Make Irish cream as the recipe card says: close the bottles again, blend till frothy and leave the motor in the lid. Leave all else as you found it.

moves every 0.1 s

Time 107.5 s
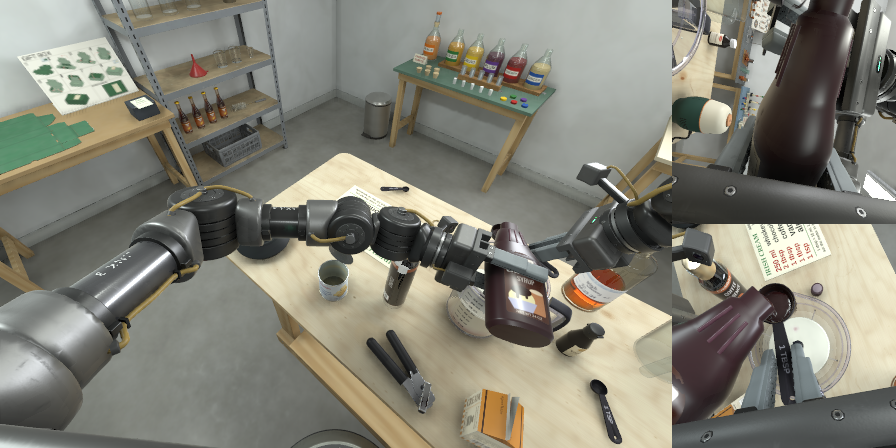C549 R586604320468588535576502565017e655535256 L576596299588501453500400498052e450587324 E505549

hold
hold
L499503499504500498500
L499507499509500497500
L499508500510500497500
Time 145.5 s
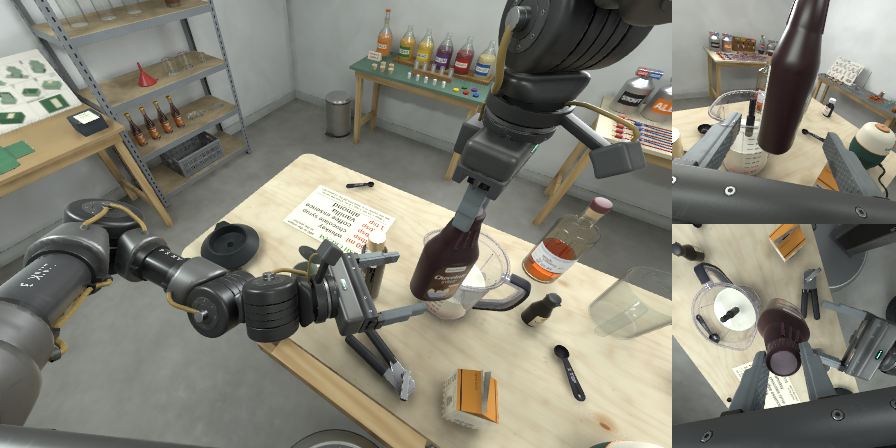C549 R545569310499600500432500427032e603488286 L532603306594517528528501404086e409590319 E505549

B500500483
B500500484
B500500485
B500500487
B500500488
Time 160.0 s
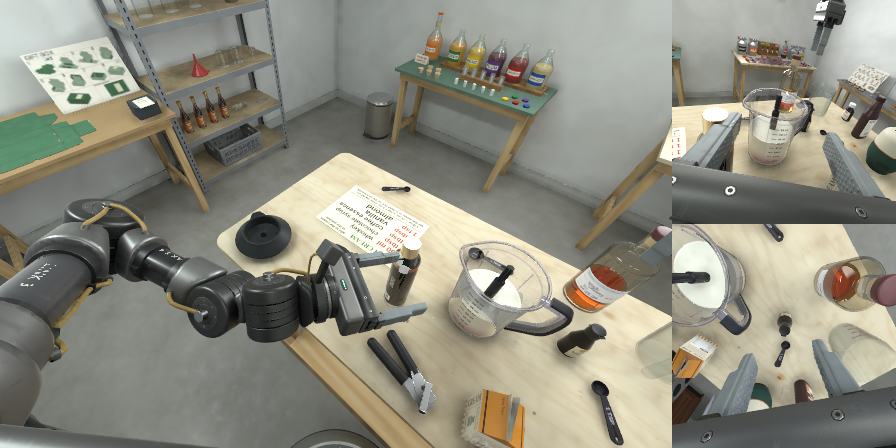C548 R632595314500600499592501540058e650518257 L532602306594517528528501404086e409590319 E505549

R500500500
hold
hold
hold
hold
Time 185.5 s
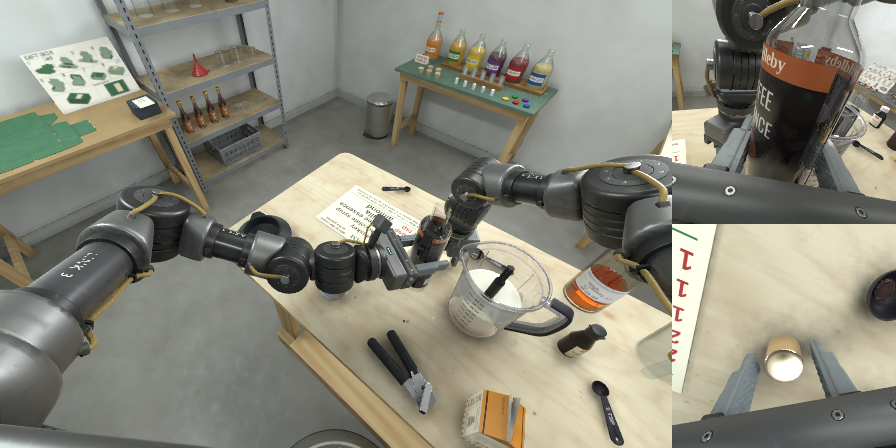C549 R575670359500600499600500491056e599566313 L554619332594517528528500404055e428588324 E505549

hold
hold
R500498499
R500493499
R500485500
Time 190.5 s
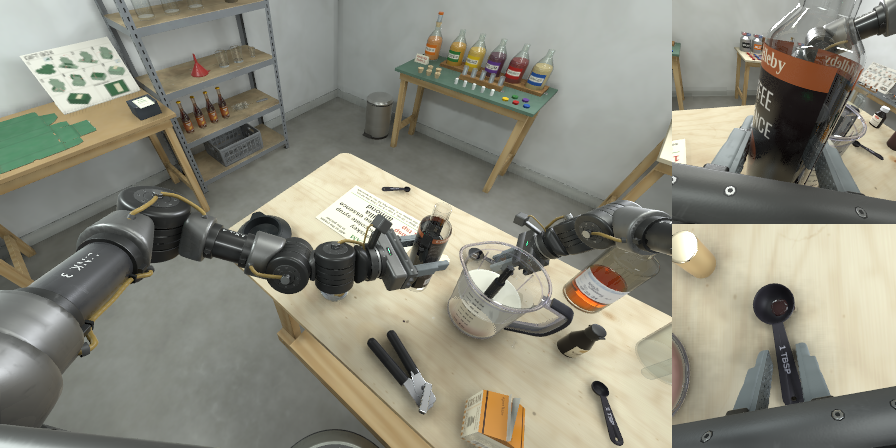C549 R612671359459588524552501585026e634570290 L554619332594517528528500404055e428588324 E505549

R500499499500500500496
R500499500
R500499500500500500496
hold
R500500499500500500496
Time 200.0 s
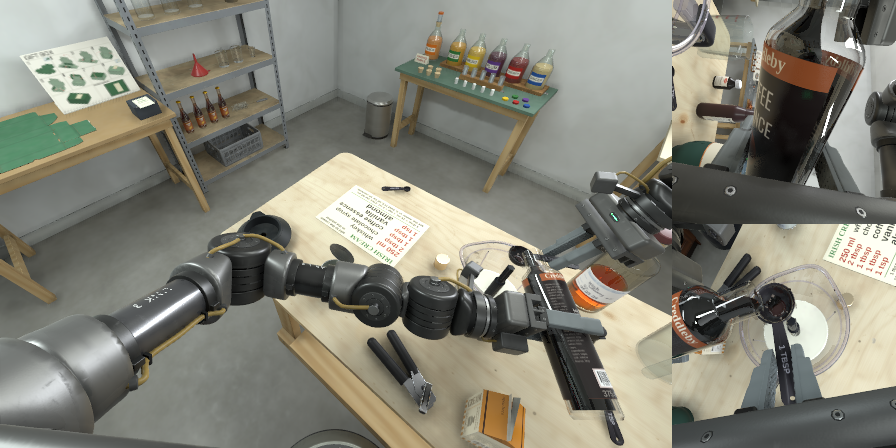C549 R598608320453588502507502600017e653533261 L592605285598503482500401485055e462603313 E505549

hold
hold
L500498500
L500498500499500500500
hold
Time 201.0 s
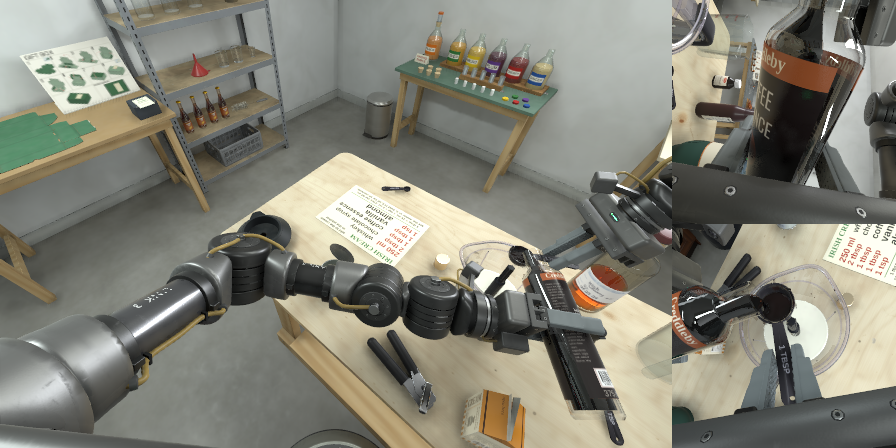C549 R598608320453588502507502600017e653533261 L592605285598503482500401486055e462603313 E505549

hold
hold
hold
L499498500499500500500
hold
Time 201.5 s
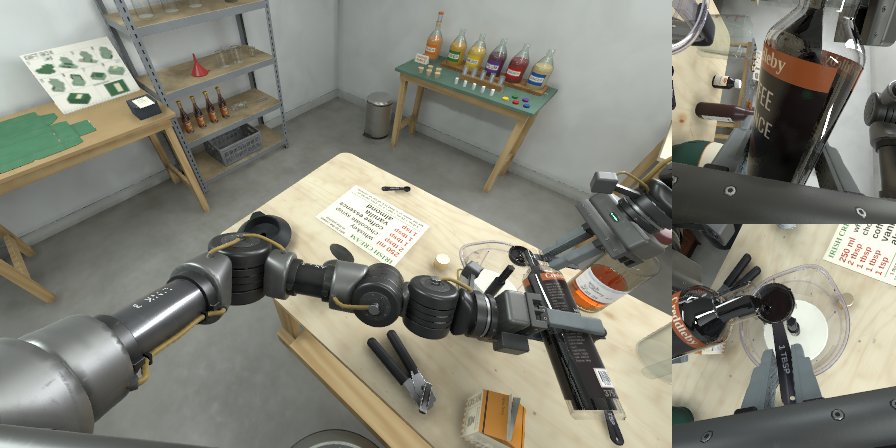C549 R598608320453588502507502600017e653533261 L592605286598503482501401486055e462603313 E505549

hold
hold
hold
hold
hold
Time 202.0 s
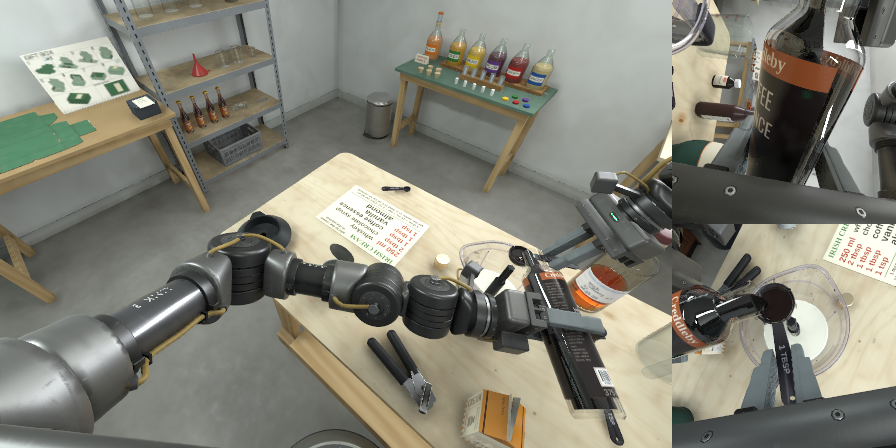C549 R598608320453588502507502600017e653533261 L592605286598503482501401486055e462603313 E505549

L500498499499500499500
hold
hold
hold
hold
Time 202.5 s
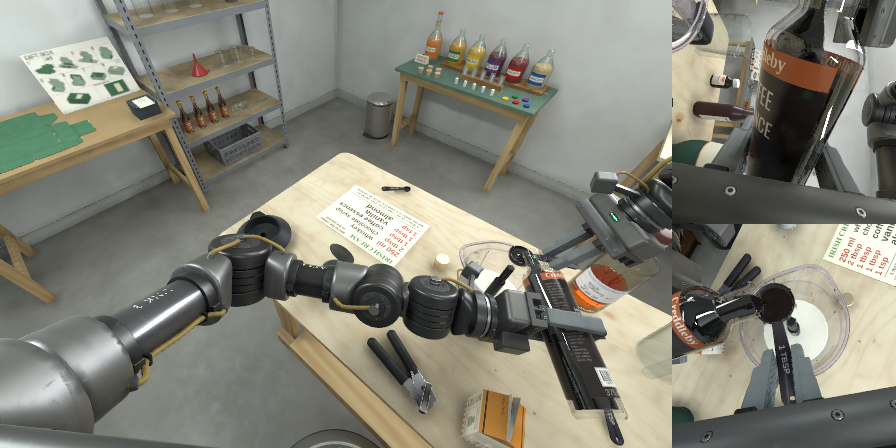C549 R598608320453588502507502600017e653533261 L592604285598502482500401487055e462603312 E505549

hold
hold
L499498499499500500500
L499499500500500500500
L499505501507500500500
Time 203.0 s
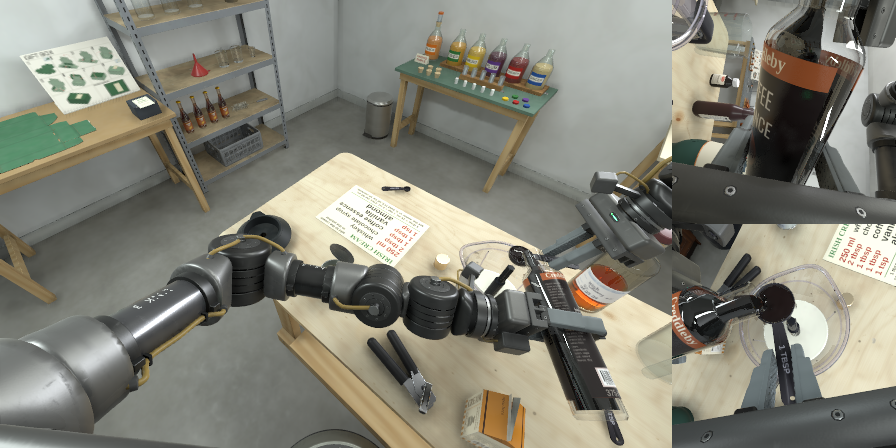C549 R598608320453588502507502600017e653533261 L592604285598502482500401487055e462603312 E505549

L499513502514500500500
L499516503517500500500e501494503
L499516503517500500500e500493504
L500511503513500500500
L499508502509500500500
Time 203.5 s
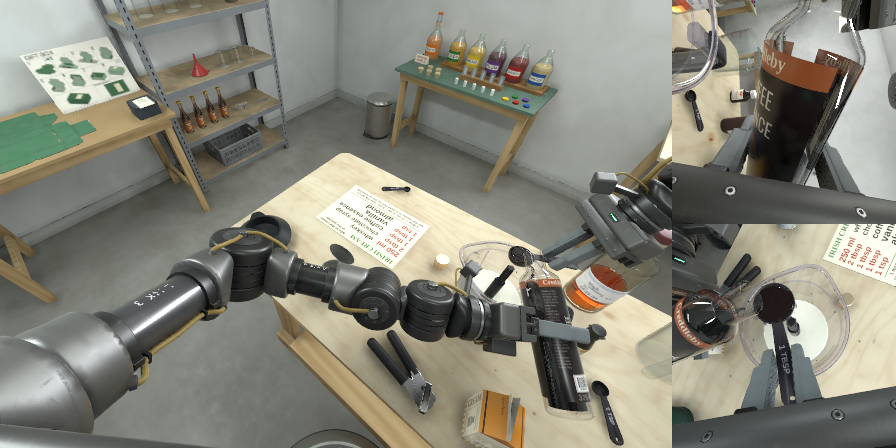C549 R598609320453588502507502600017e653533261 L592612287598507483500408462055e462601314 E505549

hold
hold
hold
L500499500500500500500
hold
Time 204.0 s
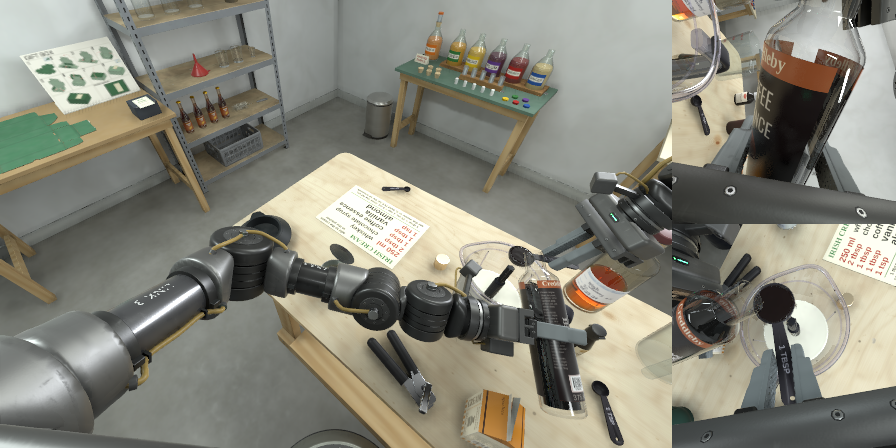C549 R598609320453588502507502600017e653533261 L592613287598507484500409458055e462601314 E505549

hold
hold
L499498499
hold
hold
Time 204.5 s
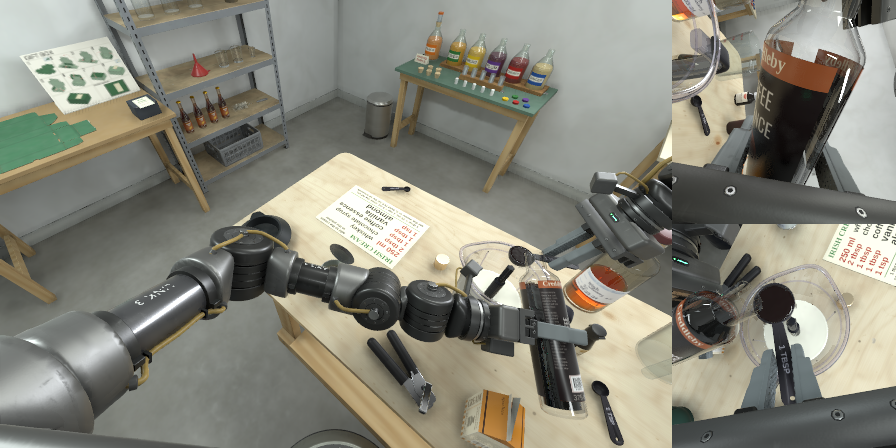C549 R598609320453588502507502600017e653533261 L592613287598507484500409458055e462601314 E505549

hold
hold
hold
hold
hold
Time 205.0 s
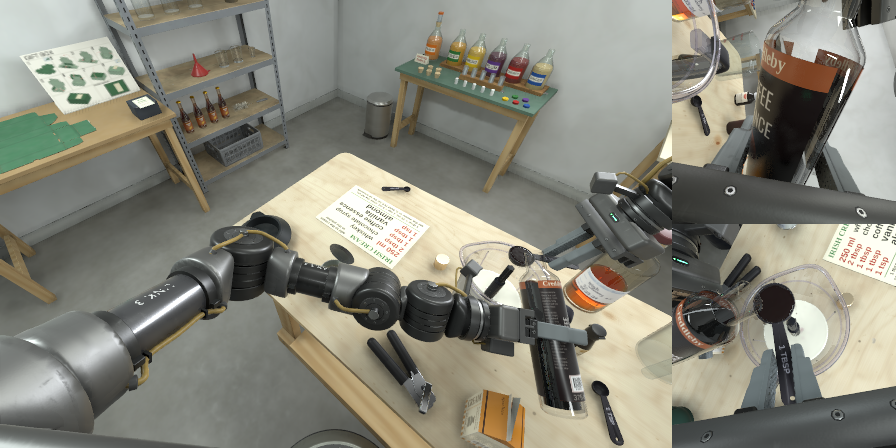C549 R598609320453588502507502600017e653533261 L592613287598507484500409458055e462601314 E505549

hold
hold
L499496497502500500500
L498493494506500500500
L495489492512499500500
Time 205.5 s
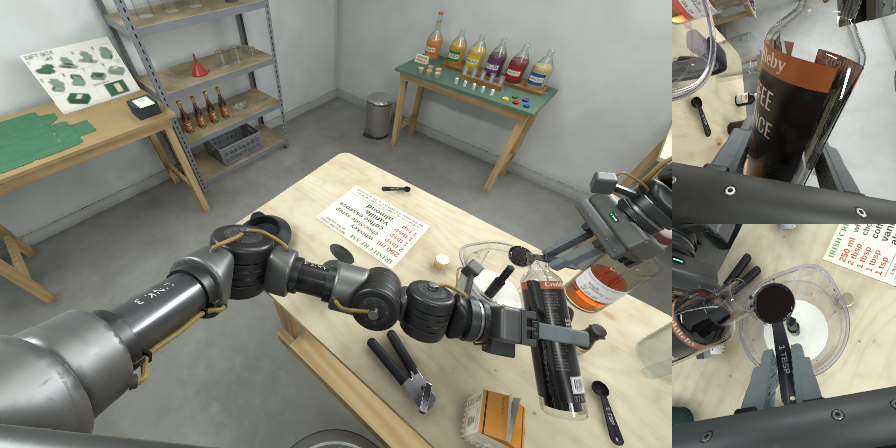C549 R598609320453588502507502600017e653533261 L592612286598508484500411455055e462600314 E505549

L489488494518498501500
R499497499500500497500 L472492507523496502500
R499495500499500492500 L455498522526494503500
R498492500499500484500 L444502529527493503500e451484517
R497490501499500478500 L439503527528493503500e449488512
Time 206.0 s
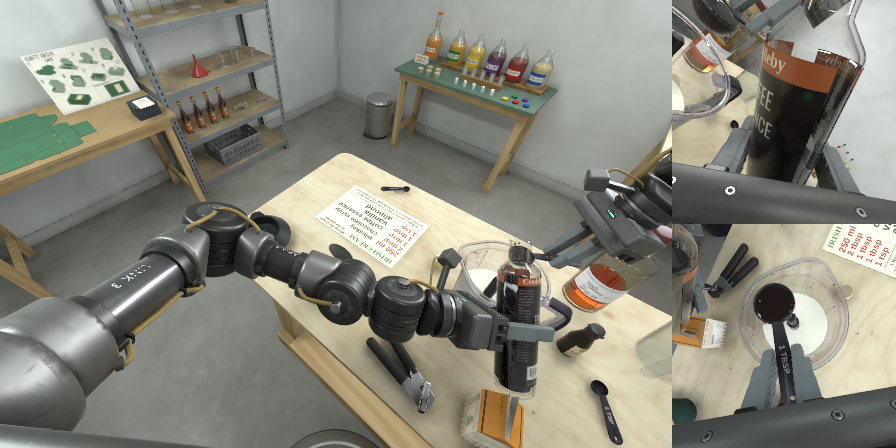C548 R598607320462593501507502600017e650529264 L576610292599517497508436423055e449592322 E505549

R497487500498500474500 L439504524528492503500e447496505
R498486499498500472500 L440506521527492504500
R498486499498500471500e454459540 L441509521526493504500
R496487500498499471500e444456540 L443512522524494503500
R494487501498499471500e434457540 L445513524521494502500
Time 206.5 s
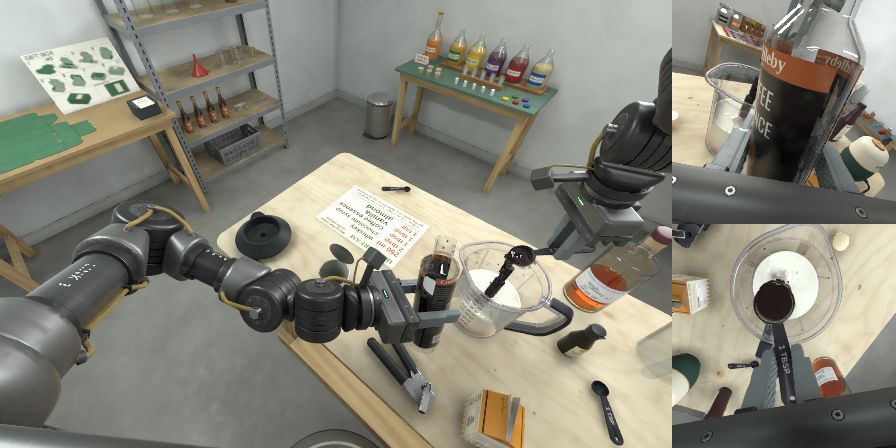C548 R597601320510600498508501600017e631510282 L546613304596519518522479405055e421594320 E505549

R492488500498500471500e424460538 L449513523518495502500
R491489500498500471500e416466535 L462509517513496502500
R492489500498500471500e407473531 L476505510508498501500
R492491500498500471500e405485527 L490501504503499500500
R491492500498500472500e405497523
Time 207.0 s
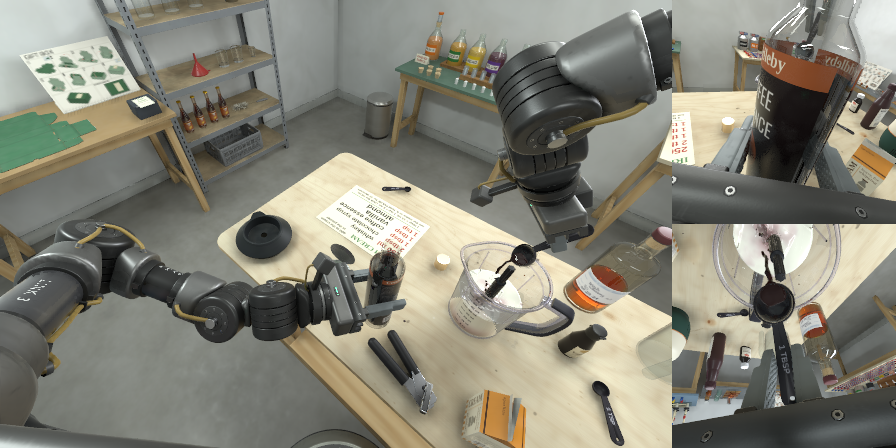C548 R594595320557582495508501600017e589495299 L530618312595517527528500404055e404596313 E505549

R490493500498499473500e406507517
R490494500498499475500e417516513 L500499500501500500500
R491496500499500481500e444520509 L499500499
R494497500500500488500e470517507
R499499499500500494500
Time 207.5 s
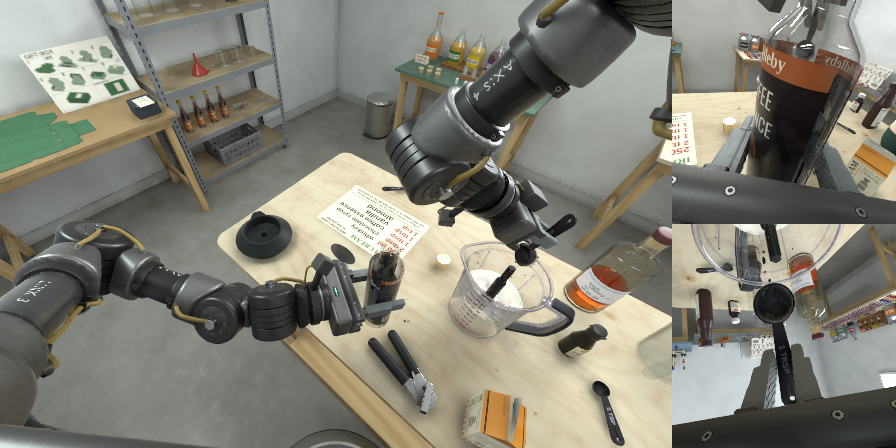C549 R589593320583555493508500600017e555502305 L530618311595516528528500404055e405596313 E505549

hold
hold
hold
hold
R499500500500500501500
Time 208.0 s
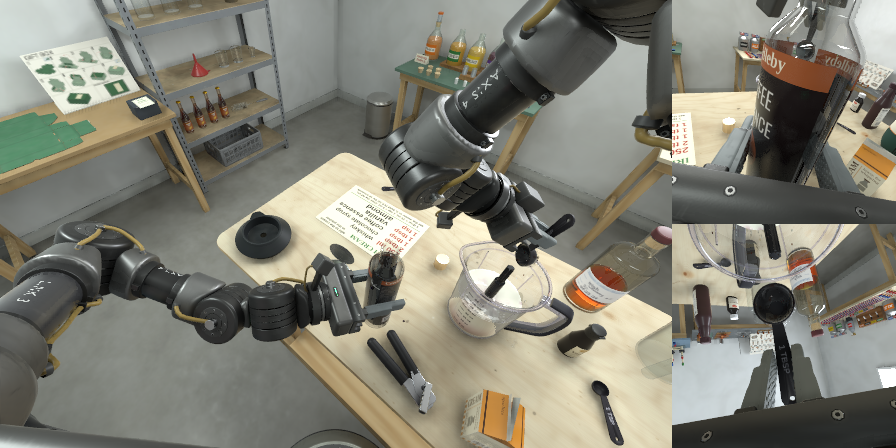C549 R589593320584553493508500600017e553503306 L529618312595517528528500404055e404597313 E505549

R502501500500500505500
R505502499501500510500
R510504498501500520500
R513506498502500529500
R514508498502500535500
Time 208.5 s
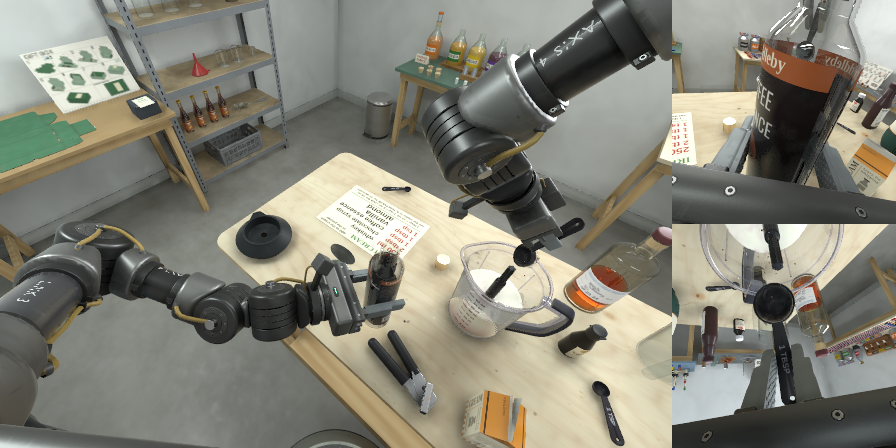C549 R592594320568573494508501600017e574495301 L529618311595517528528500404055e405596313 E505549

R513511498503500536500e607493466
R511512499503500536500e613516463
R509512499502501533500e606535463
R507509499501501525500e579537470
R504506499501501516500e547526479
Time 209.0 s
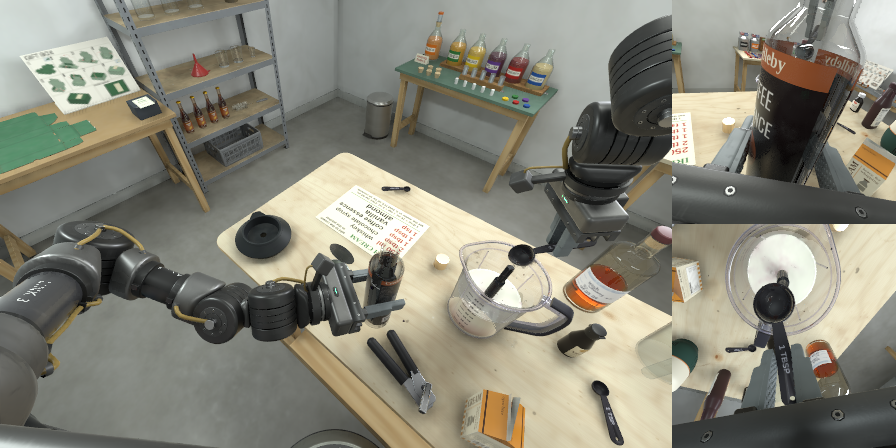C549 R597600320517598497508501600017e623503284 L529618312595517528528500404055e403596313 E505549

R500502499501500507500
hold
R498499500500500500500
hold
hold
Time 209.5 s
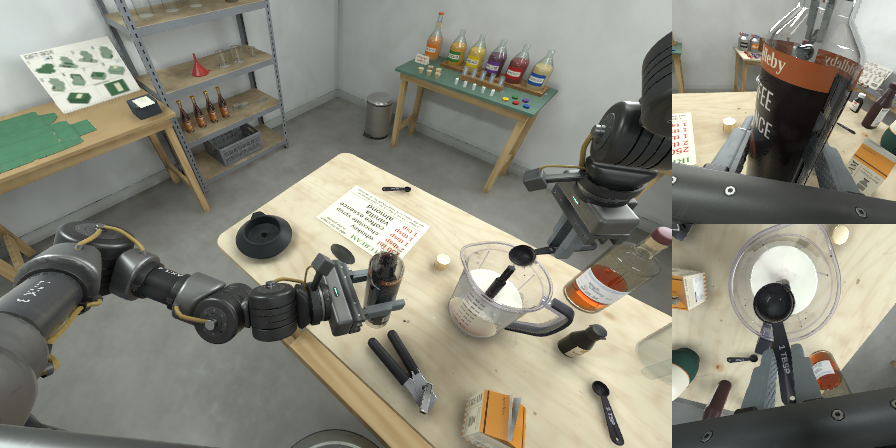C549 R598601320511599498508501600017e629506281 L529618312595517528528500404055e405597313 E505549

R501500499
hold
L501498499
hold
L500499500
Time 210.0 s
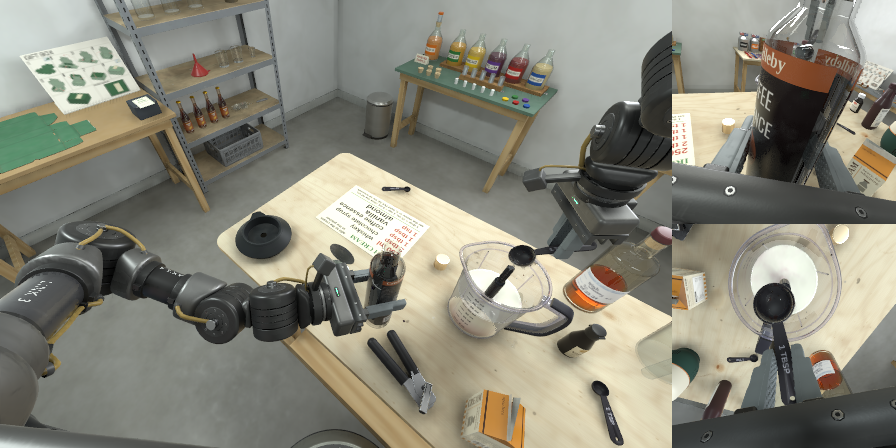C549 R597601320511599498508501600017e629506281 L530618311595517528528500404055e405597313 E505549

hold
hold
hold
hold
hold
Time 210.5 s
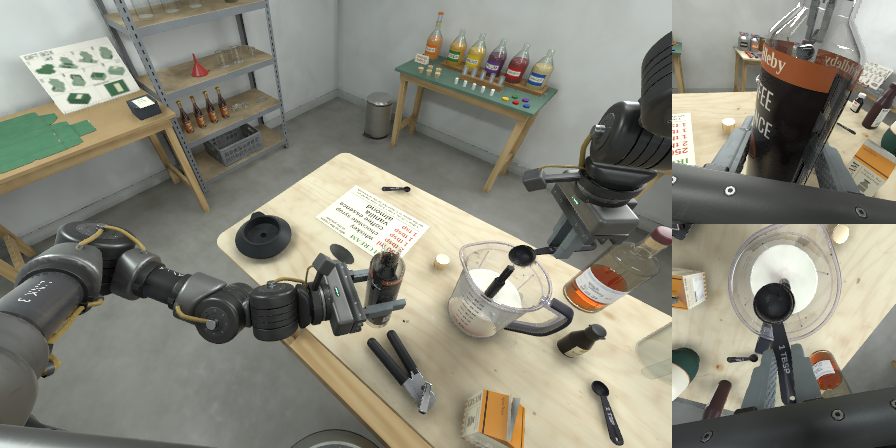C549 R597601320511599498508501600017e629506281 L530618312595517528528500404055e404597313 E505549

R502500501500501504500
R506498502499503509500
R515485502499508516500
R523471505500512521500
R528470518502514524500
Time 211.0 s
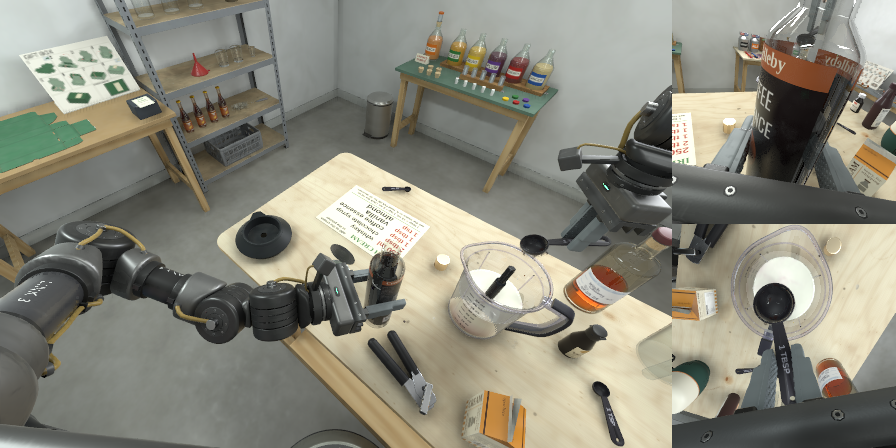C549 R602595321491600497517504598017e639509271 L530618311595517528528500404055e404597313 E505549

R528481533503515523500e521524486
R523503545503515518500e510529507
R516523551503513513500e503534520
R510538549504510508500e498534525
R507546544504508505500
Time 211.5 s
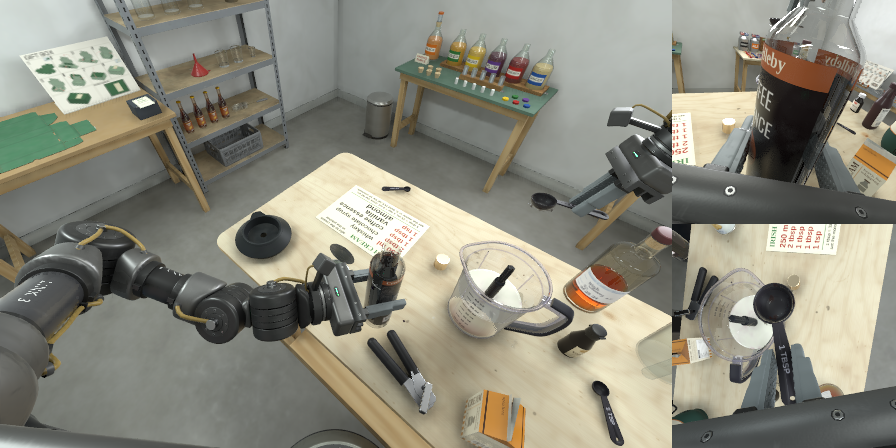C549 R613598342462592507537508593017e644523273 L530618311595517528528500404055e404597313 E505549

R504550536504507503500
R502552530504507502500
R500556525504506502500
R498559521503505502500
R496561516503504501500 L500499500
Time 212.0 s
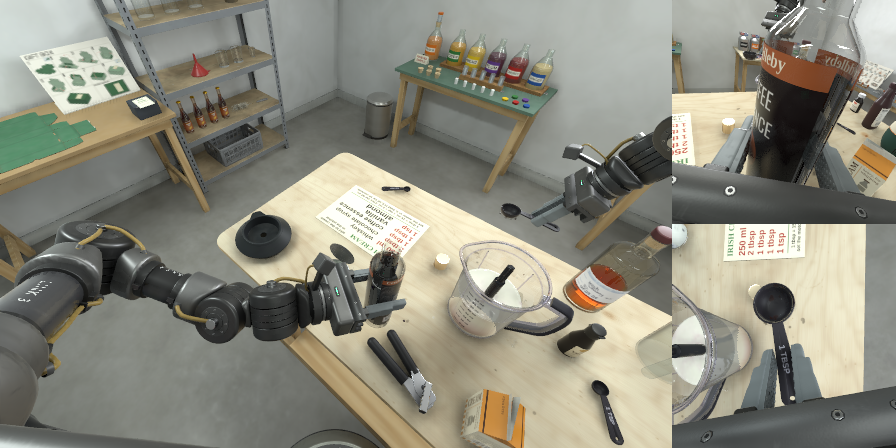C548 R615625358458589516547505588017e640541285 L530618312595517528528500404055e404597313 E505549

R495561510503504500500
R495562502503504500500
R494559496503504500500
R495552493
R495544494501502500500
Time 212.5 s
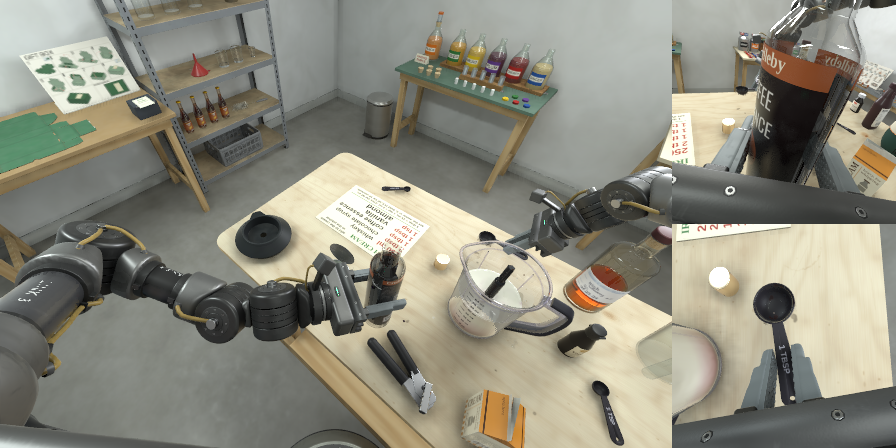C548 R613655359459589522552502585017e638560287 L530618312595517528528500404055e404596313 E505549

R496536497
R497531498
R499522499
R500515499
R500509499
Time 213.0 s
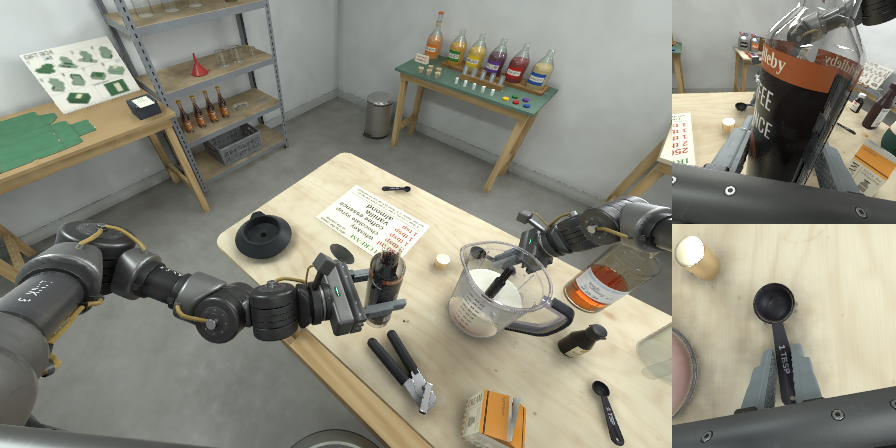C549 R613669358459588523553502585017e635569289 L530618312595517528528500404055e404596313 E505549

R499506499501500500529
R499502500
R499500500500500500500
hold
hold
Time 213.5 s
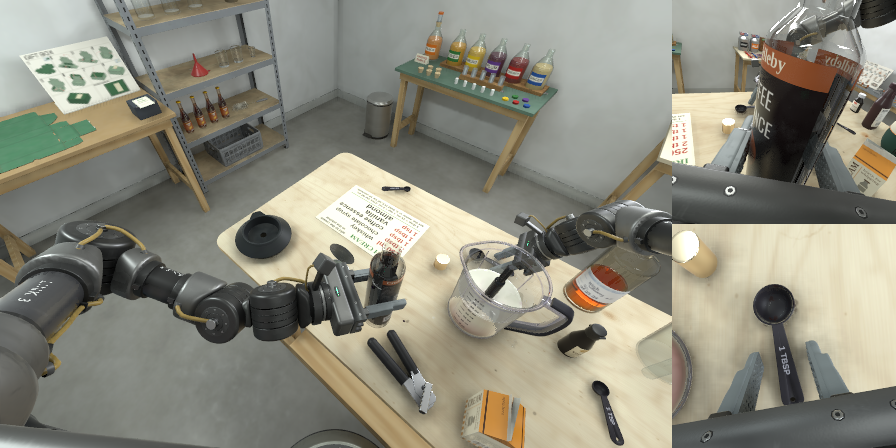C549 R612670358459588523553502585046e635570289 L530618312595517528528500404055e404597313 E505549

R500500499
hold
hold
hold
hold
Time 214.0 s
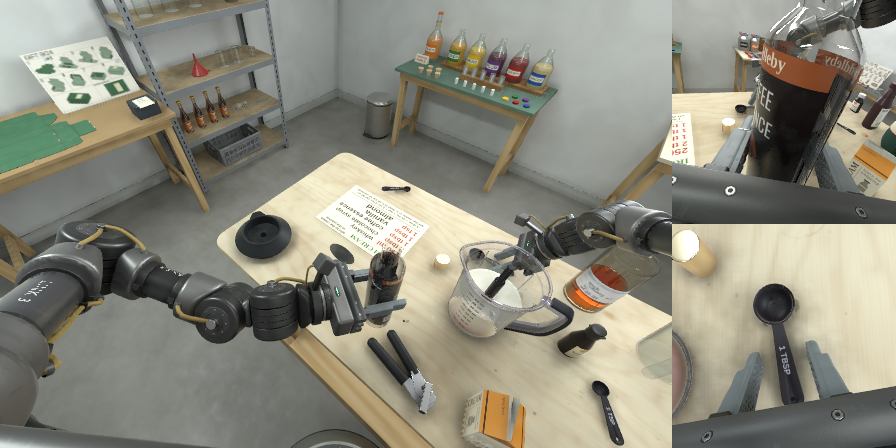C549 R612670358459588523553502585046e635570289 L530618312595517528528500404055e404597313 E505549

R501500500
hold
hold
hold
R500493499
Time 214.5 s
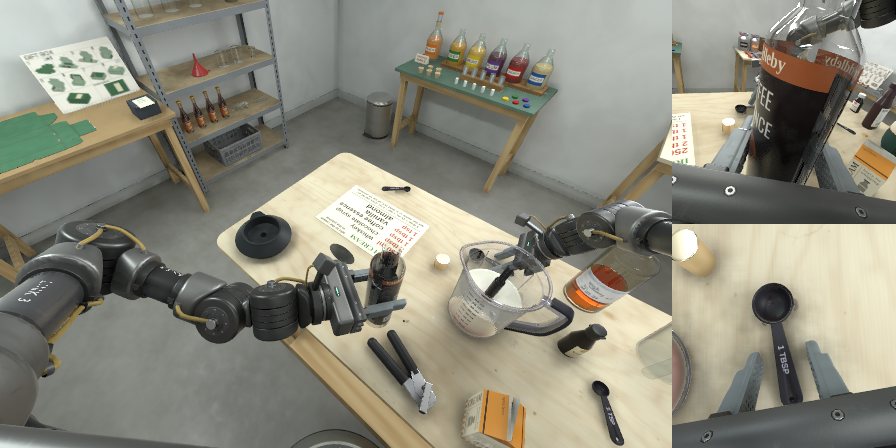C549 R613670358459588523553502585046e634571289 L530618312595517528528500404055e404597313 E505549

R500485499
R500471500
R498460501
R494455506496504500500
R487459513492509499504
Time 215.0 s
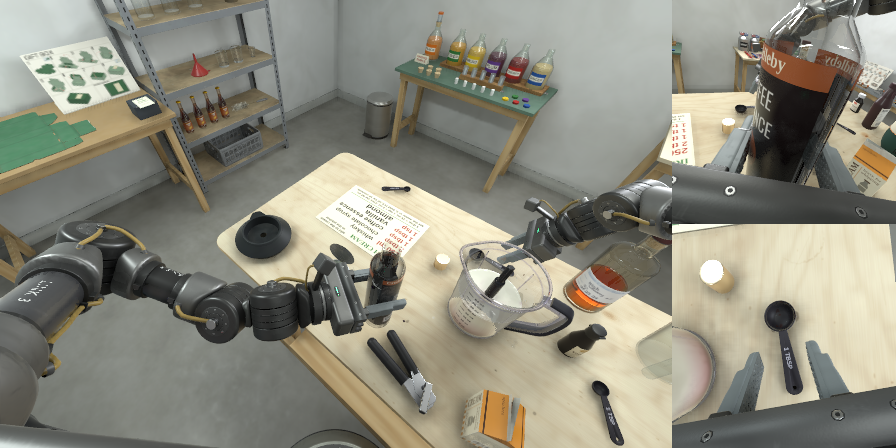C548 R612656359460589523554503584046e638561288 L530618312595517528528500404055e404597313 E505549

R475468524486518498500
R465480529481525496504
R460489520479531494500
R459493506479535491500
R458499488482537488500
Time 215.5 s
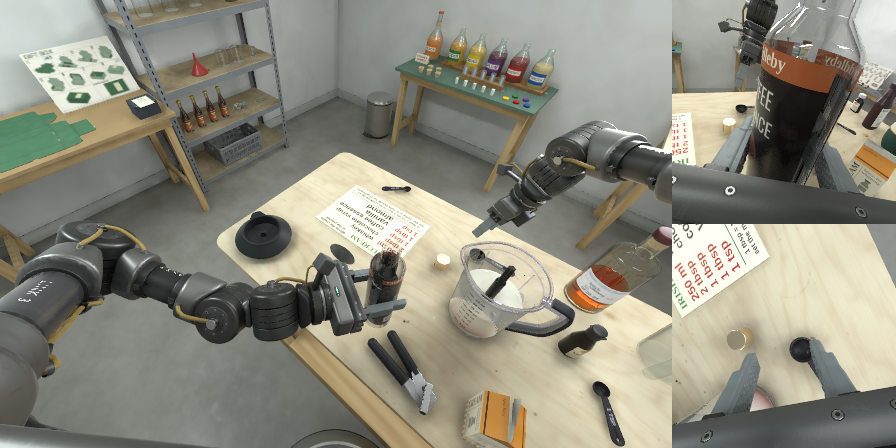C549 R596646368475596509586518548053e621554303 L530618311595517528528500404055e405596313 E505549

R457504478485536487500e471499518
R458511476490533487500
R461516481494529488503
R472519489496520491500
R486517495498512494500
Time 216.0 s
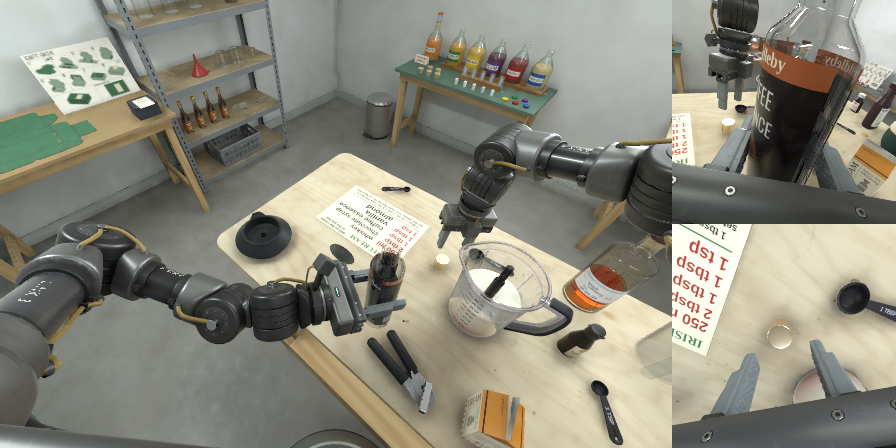C548 R576652359497600500600503495056e607558311 L530618312595517528528500404055e405597313 E505549

R496510499
hold
R501500499
R500500499500500500500
hold
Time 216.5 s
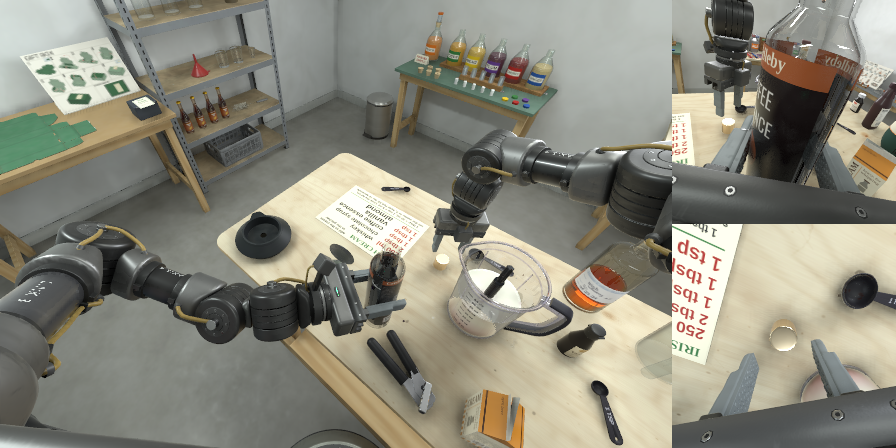C548 R575655359500600500600500491056e604560312 L530618312595517528528500404055e404597313 E505549

hold
R500499500
hold
R501499499
hold
